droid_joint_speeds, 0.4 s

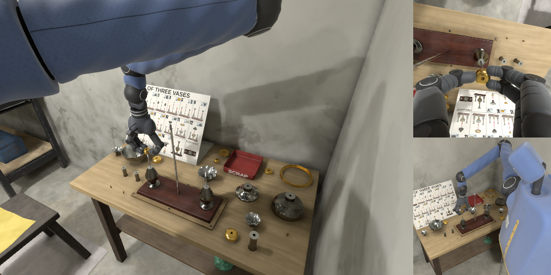R joints 54 101 -78 126 -64 -11 83, 393 -642 929, 6 -2 -100, 86 51 4, 18, tips 0 -23 158, 15 17 160, -15 19 160. Torso joints 808. Base. Camera -375 -378 1493, 67 -50 -54, -61 -79 -2

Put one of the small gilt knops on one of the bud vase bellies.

[-0.02, -0.02, -0.03, -0.02, 0.04, -0.03, -0.01, 0.98, 0.000, 0.000, 0.000, 0.000, 0.000, 0.000, 0.000, 0.000, 0.000, 0.000, 0.000, 0.000, 0.000]
